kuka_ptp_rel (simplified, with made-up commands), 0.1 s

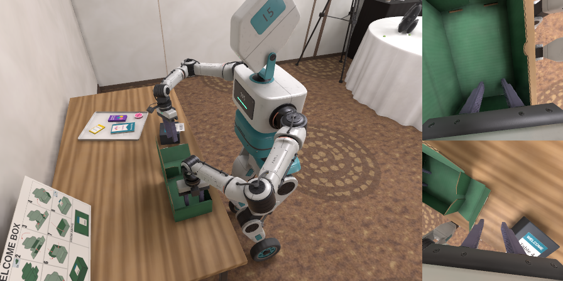R joints 80 48 -81 103 92 -87 33, 443 -185 117, -6 17 -98, 35 -92 -18, 50. L joints 77 44 -96 105 77 -78 -27, 428 190 15, 0 0 -100, -100 0 0, 50. Torso joints 352. Base. Camera 559 839 953, -23 -73 -65, -95 31 0

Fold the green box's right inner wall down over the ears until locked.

R: PTP_REL {A1 -1.34, A2 -0.84, A3 -0.58, A4 -0.54, A5 -1.32, A6 1.31, A7 0.38}
L: GRIP(50.1)
